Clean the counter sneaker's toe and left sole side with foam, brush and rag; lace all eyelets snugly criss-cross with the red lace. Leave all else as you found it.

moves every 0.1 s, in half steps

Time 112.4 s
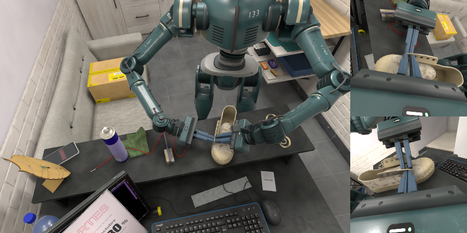C552 R520683362594524475471515406001e436652442 L521680362430564532529485594004e623642386

hold
hold
hold
hold
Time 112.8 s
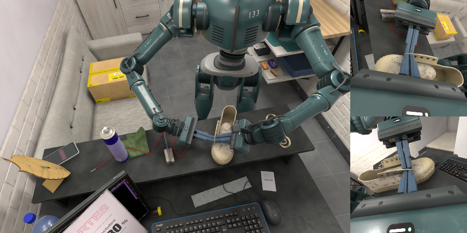C552 R520683362594524475471515406001e436652442 L521680362430564532529485594002e623642386

R500500500500500500513
hold
hold
hold
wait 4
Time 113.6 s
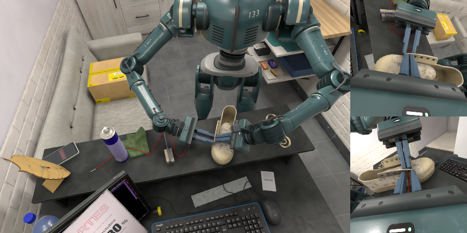C552 R520683362594524475471515406014e436652442 L521680362430564532530485594002e623642386

R494490502
R485474506
R487462514
R507458524
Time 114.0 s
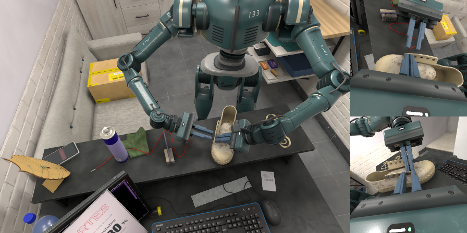C552 R518677364594524475471515406014e434649443 L521680362430564532530485594002e623642386

R524466527
R528482519
R521496510
R511504502
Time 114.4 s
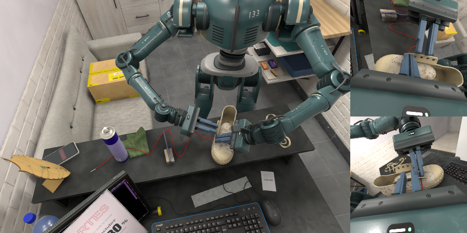C552 R524674368594524475471515406014e432647444 L521680362430564532530485594002e623642386

R504506499
R503506501
L505500497
L511496495
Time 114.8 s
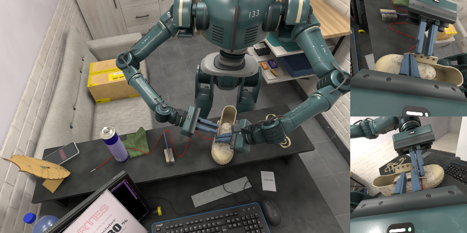C552 R524674368594524475471515406014e432648444 L522680361430564532530485594002e623642386

L520492494
L523484494
R501506502500500500500 L520466494
L511444495
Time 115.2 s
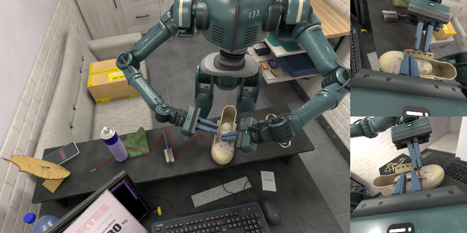C552 R524674368594523475471515406014e432648444 L526674360430564532529486595002e627640387

L502424499497498495500
L497410499490496492500
L496402501486496490500e504428488
L496398501488496489500
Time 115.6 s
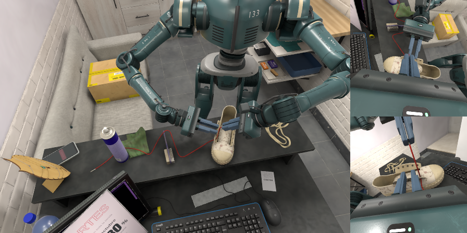C552 R524674368594523475471515406014e432648444 L526655360433570525526491596002e628629384

L496394501488496489500
L496394501485496489500
L496394501485496489500
L496394501485494489500
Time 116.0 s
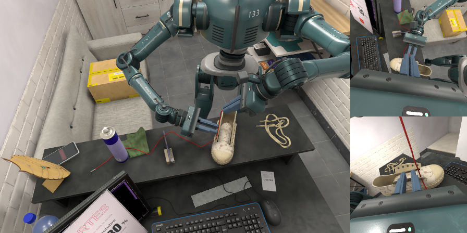C552 R524674368594523475471515406014e432648444 L525632361439578514522500598002e626613383

L496394501485494489500
L496394501485494489500
L494394499485496489500
L494394499485496489500
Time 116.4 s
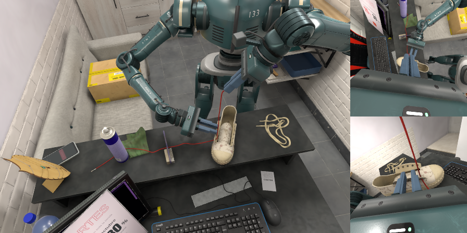C552 R524674368594523475471515406014e432648444 L524612361444583504519508598002e619597384

L496394501485494489500
L497394499485494489500
L497396499485494489500
L497398499485496489500
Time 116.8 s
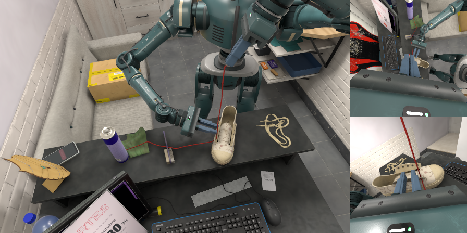C552 R524674368594523475471515406014e432648444 L523586361453588490516519597002e609581390

L498414501488496489500
L498438501491496494500
L499464498495498496500
L501484497
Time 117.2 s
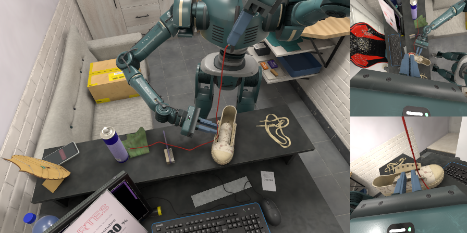C552 R524674368594523475471515406014e432648444 L523574362457589484515524596002e601572396

hold
hold
hold
hold
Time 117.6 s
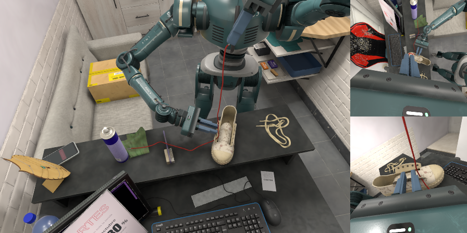C552 R524674368594523475471515406014e432648444 L523574362457589484515524596002e600571396

hold
L501502497
hold
hold
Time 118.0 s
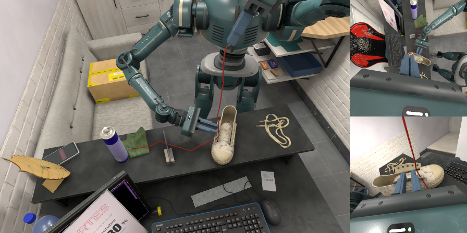C552 R524674368594523475471515406014e432648444 L523574361457589484515524596002e600572396

hold
hold
hold
hold
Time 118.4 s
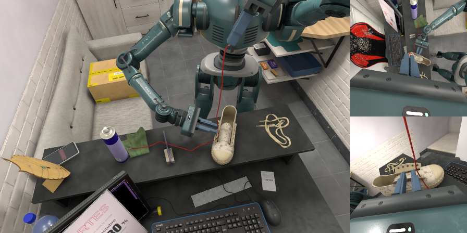C552 R524674368594523475471515406014e432648444 L523574361457589484515524596002e600572396

hold
hold
hold
hold
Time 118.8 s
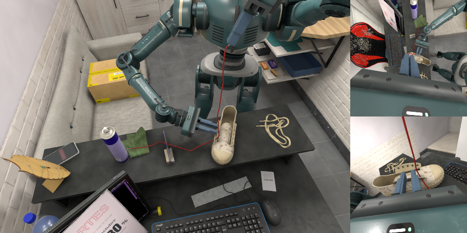C552 R524674368594523475471515406014e432648444 L523574361457589484515524596002e600572396

hold
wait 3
L500484500
R500502500501500502530 L501474497
R499488498 L502500492508496502500
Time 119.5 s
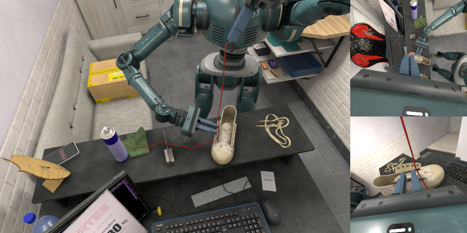C552 R524674368594524475471515406017e432648444 L523571361457589485515524596002e598570398

R498470497497500499500e492478496 L504536481518492505500
R496448491492500498500e491476497 L505562472527488508500
R496436488488500496500e493482500 L506572469533488509500
R496430488485500493500 L504574471535488508500
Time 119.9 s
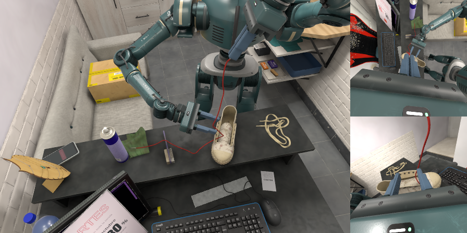C552 R523666366594522474471512405044e431644444 L524580357455589495508509599002e600578392

R498432490485502493500 L504574468533486506500
R499446491489502495500 L506574469533486506500
R500462493493500497500 L506574469535486508500
R499480496496500498500 L504574468535486508500
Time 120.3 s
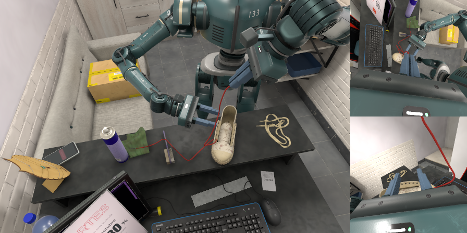C552 R523652364594516471470504405044e430642444 L525598349449584516497480598002e601589386

L506572467535488508500
L504572468532488507500
L503572469532486507500
L504570471535486508500
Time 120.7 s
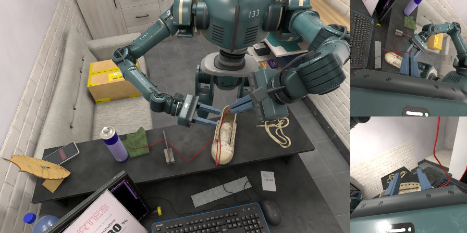C552 R523651364595515471470503405044e430642444 L526614342442575531489456589002e598599383

L505568472535488508500
L505566482532488507500
L504562492532486507500
L510558500533486506500
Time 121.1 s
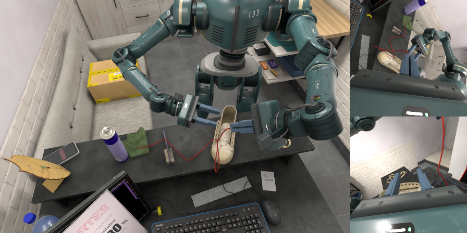C552 R522651364595515471470503405044e430642444 L527628338435563542485434574002e592609383

L510554510535486508500
L510552522533486509500
L512550531535486508500
L513544540535488508500e579564506
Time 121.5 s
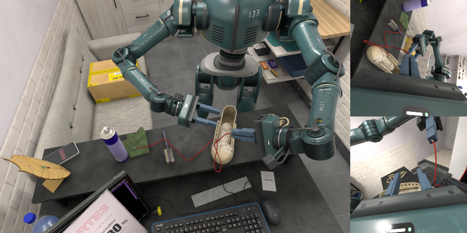C552 R523652364595515471470503405044e430642444 L529640342427547549482417553002e605623381

L512542545535488508500
L514542549535486508500
L514542551533486509500
L514542551533488509500
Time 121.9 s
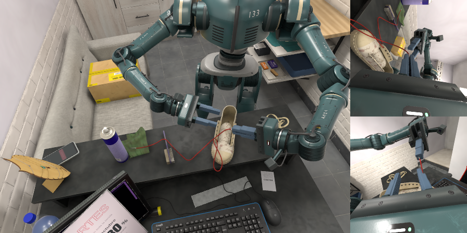C552 R523652364595515471470503405044e430642444 L531648351420531551483406531002e622637385

L513540547532488507500
L510534539529490507500
R504500499 L507526531522492504500
R518500495497500499500 L504516519512496504500
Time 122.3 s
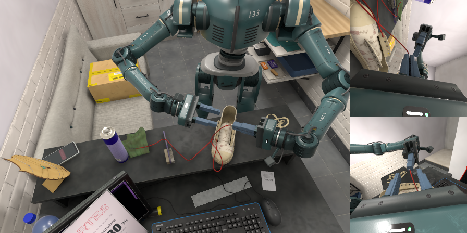C552 R523651364595515471470503405044e430642444 L534656361414515550486401506002e631647391

R532498490494500499500
R538498488496500498500 L500500500500500500500
R532498490496500498500
R520498494
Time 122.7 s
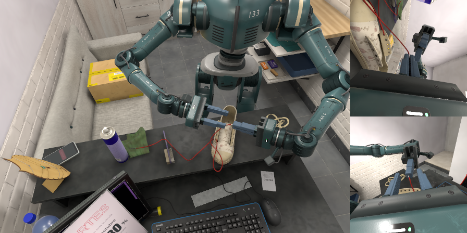C552 R530651362595513471470500404044e434644439 L534657362414513549487401504002e632648391

hold
hold
hold
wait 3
R504508499501490509500
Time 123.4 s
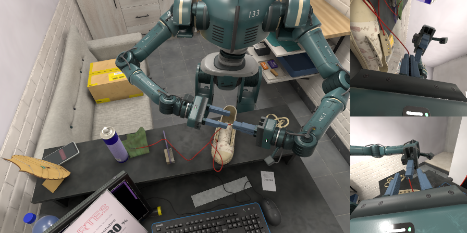C552 R531651362595512471470500405044e434644439 L534657362414513549487401504002e632648391

R508514502504482519500
R511518502504476524500
R511520502504476524500
R506522501504484517500
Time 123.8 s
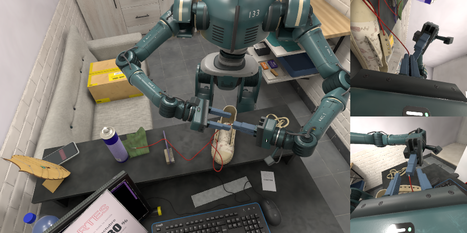C552 R533654362595526484484499401044e438638431 L534657362414513549487401504002e632648391

R500522500503492508500
R498516501
hold
hold
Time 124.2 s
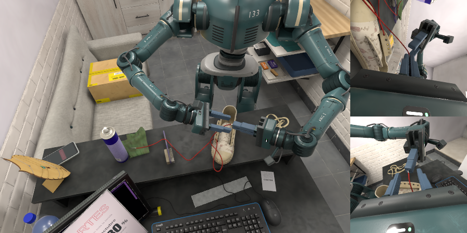C552 R533658362594531490489500401044e439638430 L534657362414513549487401504002e632648391

R500500500498500501460
R500500500500500500460
R500500500500500500460e499492498
hold
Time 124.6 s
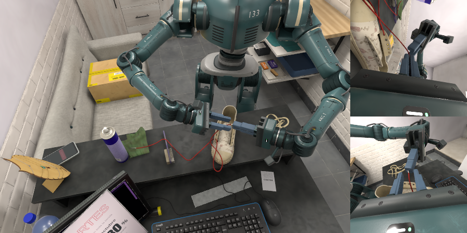C552 R533658362594531490489500401023e439638430 L534657362414513549487401504002e632648391

hold
hold
hold
hold
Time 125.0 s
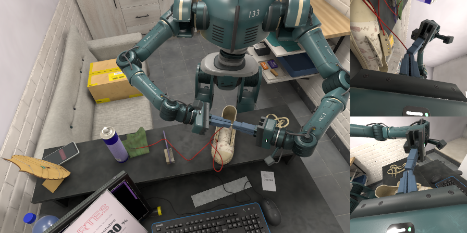C552 R533658362594532490489500401001e439637430 L534657362414513549487401504002e632648391

hold
hold
L500500500500500500512
hold
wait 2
